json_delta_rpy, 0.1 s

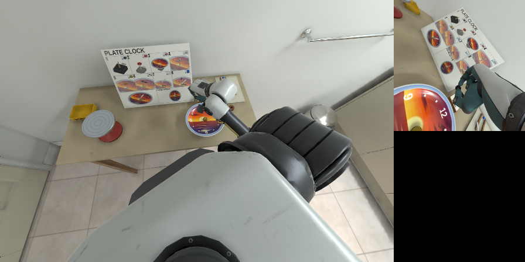R 403 -286 970, 27 -7 -96, 94 21 25, 4, tips 18 33 107, 18 58 109, 7 45 64, -10 43 57, -21 41 52. Base. Head -35 65. Camera 41 -39 1505, 34 -24 -91, -57 -82 0

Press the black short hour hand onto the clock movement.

{"arm": {"position": {"x": 1.2, "y": -1.4, "z": -0.9}, "grip": 0.00}, "base": {"forward": -2.9, "left": 6.8, "turn_left": -1.2}}
